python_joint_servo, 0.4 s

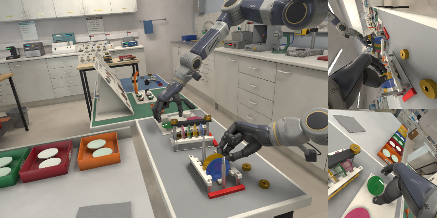R joints 72 93 -125 88 79 -19 22, 505 -395 922, 0 1 -100, 100 9 0, 80, tips 14 -1 124, 24 94 126, 6 94 126, -10 40 66, -21 39 59. L joints 51 36 -115 104 -9 -28 -17, 446 -51 923, 82 -10 -56, 5 99 -10, 5, tips 15 -38 124, 24 -57 125, 6 -58 125, -10 -41 59, -21 -40 54. Torso joints 656. Base. Camera 712 428 1274, -21 -91 -35, -96 25 -8
right.servo_j([1.253, 1.618, -2.177, 1.538, 1.384, -0.337, 0.377])
right.gripper.move(0.080)
right.move_thumb(0.014, -0.001, 0.124)
right.move_index(0.024, 0.094, 0.126)
right.move_middle(0.006, 0.094, 0.126)
right.move_ring(-0.010, 0.040, 0.066)
right.move_little(-0.021, 0.039, 0.059)
left.servo_j([0.892, 0.635, -2.006, 1.814, -0.162, -0.481, -0.289])
left.gripper.move(0.005)
left.move_thumb(0.015, -0.038, 0.124)
left.move_index(0.024, -0.057, 0.125)
left.move_middle(0.006, -0.058, 0.125)
left.move_ring(-0.010, -0.041, 0.059)
left.move_little(-0.021, -0.040, 0.054)
torso.move(0.656)
base.move(0.000, 0.000, 0.000)

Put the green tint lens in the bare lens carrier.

right.move_index(0.024, 0.095, 0.126)
right.move_little(-0.021, 0.040, 0.059)
left.servo_j([0.905, 0.637, -2.019, 1.831, -0.165, -0.491, -0.289])
left.gripper.move(0.006)
left.move_thumb(0.015, -0.037, 0.123)
left.move_index(0.024, -0.059, 0.125)
left.move_middle(0.006, -0.060, 0.125)
left.move_ring(-0.010, -0.041, 0.058)
